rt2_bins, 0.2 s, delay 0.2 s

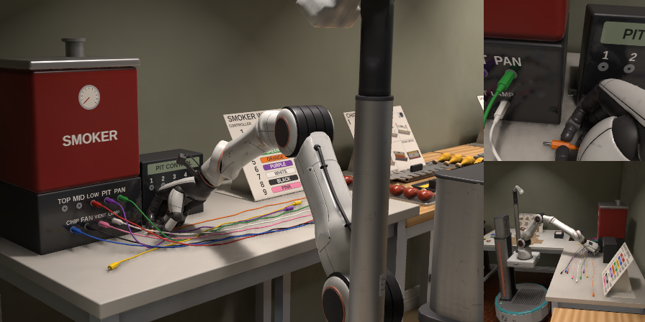R 803 -87 -2, 11 51 -86, 98 -21 0, 0, tips 25 51 154, 26 79 156, 9 61 102, -14 57 91, -30 56 82. Base. Camera -614 939 522, 71 -68 -18, -69 -72 0

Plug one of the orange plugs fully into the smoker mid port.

0 128 128 128 128 128 128 255 128 129 128 128 128 128 128 128 127 128 128 126 128 128 127 128 128 128
